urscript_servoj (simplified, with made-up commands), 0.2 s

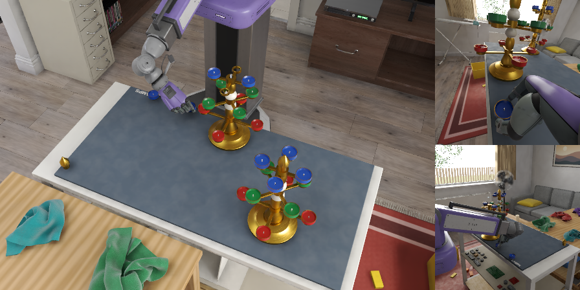R joints -5 70 45 47 -79 -64, 488 189 38, -45 22 -87, 43 90 0, 18, tips 15 18 122, 15 70 123, 7 32 76, -8 29 69, -16 30 60. Torso joints 686. Base. Camera 1416 889 1163, -55 -35 -76, -53 85 0
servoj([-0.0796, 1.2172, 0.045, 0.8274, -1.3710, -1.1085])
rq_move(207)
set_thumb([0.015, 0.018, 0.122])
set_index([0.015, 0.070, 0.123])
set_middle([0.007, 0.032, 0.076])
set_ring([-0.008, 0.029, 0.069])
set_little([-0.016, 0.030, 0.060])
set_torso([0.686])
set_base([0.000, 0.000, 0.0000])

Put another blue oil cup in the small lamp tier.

servoj([-0.0824, 1.2970, 0.043, 0.8123, -1.4416, -1.0636])
rq_move(246)
set_thumb([0.016, 0.030, 0.120])
set_index([0.017, 0.057, 0.121])
set_middle([0.007, 0.031, 0.072])
set_ring([-0.008, 0.028, 0.065])
set_little([-0.016, 0.031, 0.058])
set_base([0.000, 0.000, 0.0001])
